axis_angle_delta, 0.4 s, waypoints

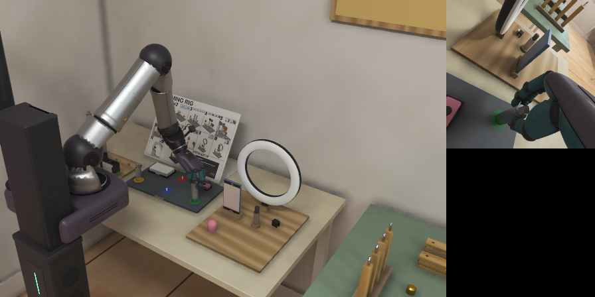R 478 -86 836, 0 0 -100, -4 -100 0, 17, tips 17 29 124, 25 59 126, 7 63 126, -10 42 56, -22 42 51. Base. Camera -679 -1016 1781, 72 50 -47, 58 -81 2

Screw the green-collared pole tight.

position: -0.2 0.1 0.1; rotation: 0.53 0.62 0.58 0.4; gripper: 3.0; thumb: -0.1 -0.6 0.0; index: 0.0 0.9 -0.1; middle: 0.0 0.5 -0.1; ring: 0.0 -0.2 0.5; little: 0.0 -0.1 0.4
base: -0.1 0.0 0.0
